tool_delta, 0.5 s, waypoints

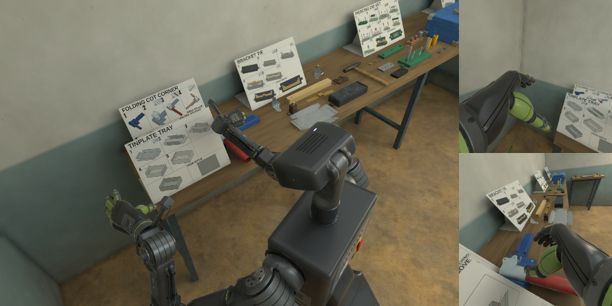R -88 965 1206, -29 72 63, 86 -9 50, 61, tips 15 9 124, 21 85 125, 4 85 125, -12 85 122, -27 87 109. L -344 724 563, -14 55 82, 89 43 -13, 96, tips 15 12 123, 21 -106 124, 4 -106 125, -13 -107 122, -28 -104 102. Base. Camera 1172, -7 70 71, 100 9 0

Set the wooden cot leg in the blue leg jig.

R500500500500500500499t500500500i500500500m500500500r500500500l500500499 L500500500500500500500 B502447512
